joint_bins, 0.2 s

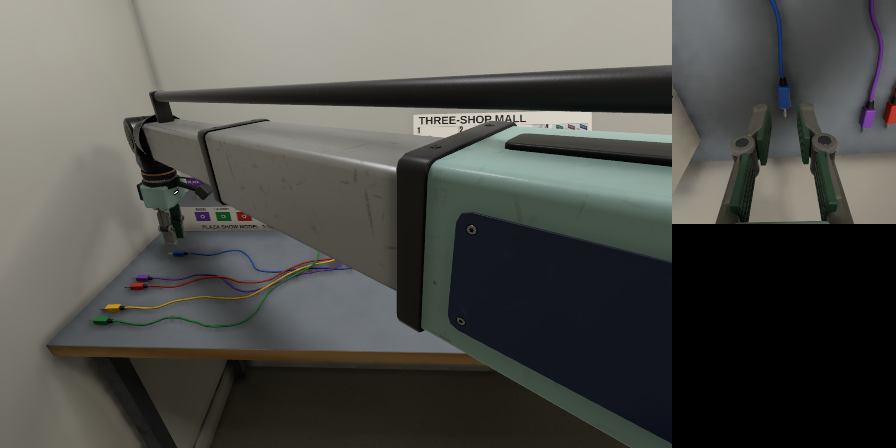R joints 44 86 234 243 3 -82 -42, 743 -646 56, 8 0 -100, 4 100 0, 22. Torso joints 666. Base. Camera 333 -55 421, 6 -87 -49, -100 -5 -3

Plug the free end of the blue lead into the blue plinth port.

128 124 128 128 128 131 126 58 128 128 128 128
